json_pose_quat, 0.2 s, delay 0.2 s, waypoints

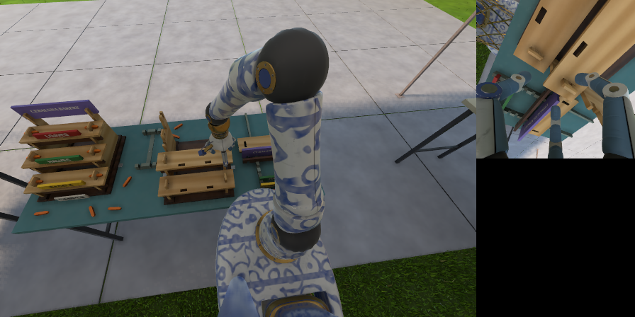R 366 160 209, 7 1 -100, 99 12 7, 73, tips 0 -50 147, 37 21 147, -36 21 147. Base. Head -7 60. Camera -62 143 845, 53 -6 -85, -12 -99 0
{"arm": {"position": [0.366, 0.160, 0.209], "rotation": [0.022, 0.661, 0.750, 0.026], "gripper": 0.073, "thumb": [0.000, -0.050, 0.147], "index": [0.037, 0.021, 0.147], "middle": [-0.036, 0.021, 0.147]}, "base": [0.000, 0.000, 0.000], "head": [-0.122, 1.052]}

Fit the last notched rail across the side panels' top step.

{"arm": {"position": [0.367, 0.130, 0.205], "rotation": [0.025, 0.754, 0.656, 0.034], "gripper": 0.062, "thumb": [0.000, -0.039, 0.147], "index": [0.033, 0.019, 0.147], "middle": [-0.032, 0.019, 0.147]}}
